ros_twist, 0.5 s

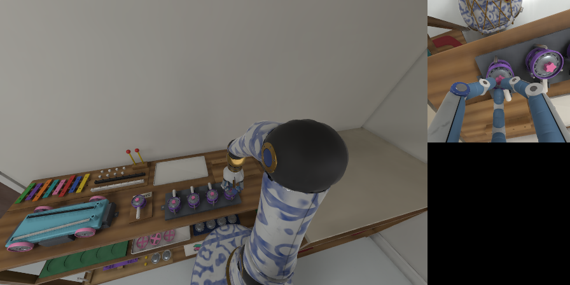R 365 -31 875, -1 1 -100, 73 69 0, 10, tips 0 -14 146, 11 6 145, -11 6 145. Base. Camera 22 133 1485, 73 -17 -66, -22 -98 0

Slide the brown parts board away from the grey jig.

twist: {linear: {x: 0.104, y: -0.038, z: 0.016}, angular: {x: 0.00, y: 0.00, z: 0.16}}
gripper: {position: 0.056}
thumb: {thumb_x: 0.000, thumb_y: -0.021, thumb_z: -0.001}
index: {index_x: 0.011, index_y: 0.007, index_z: 0.000}
middle: {middle_x: -0.010, middle_y: 0.007, middle_z: 0.000}
cmd_vel: {linear: {x: 0.000, y: 0.000}, angular: {z: 0.000}}
